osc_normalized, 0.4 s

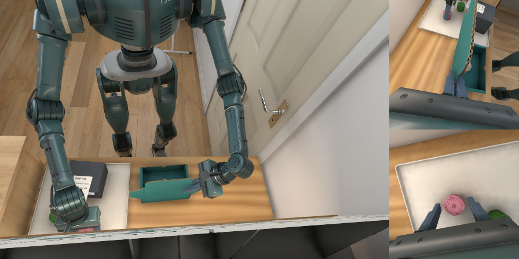R 570 -317 33, 20 -5 -98, -22 -98 0, 64. L 565 25 129, -14 -62 -77, -97 22 -1, 2. Base. Camera 763 -159 875, -46 32 -83, 36 92 16

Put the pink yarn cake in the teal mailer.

[0.002, -0.001, -0.004, 0.000, 0.000, 0.000, 0.36, 0.000, 0.000, 0.000, 0.000, 0.000, 0.000, 1.00, 0.000, 0.000, 0.000]
